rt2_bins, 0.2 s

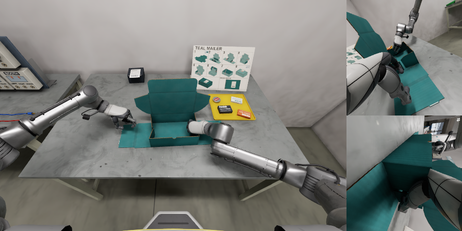R 615 -117 27, 78 -5 -63, 3 100 -5, 0, tips 17 36 121, 21 50 119, 7 49 68, -11 47 60. L 559 242 72, -17 -22 -96, -5 98 -21, 27, tips 15 -21 122, 17 -80 124, 7 -47 80, -11 -43 71. Base. Head 0 49. Camera 129 1 670, 66 0 -76, 0 -100 0

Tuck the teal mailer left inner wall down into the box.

0 128 128 128 128 128 128 255 128 128 128 128 128 128 128 128 128 128 128 128 132 150 105 137 140 125 189 128 128 128 128 128 128 128 128 128 128 128 128 128 128 128 128 128
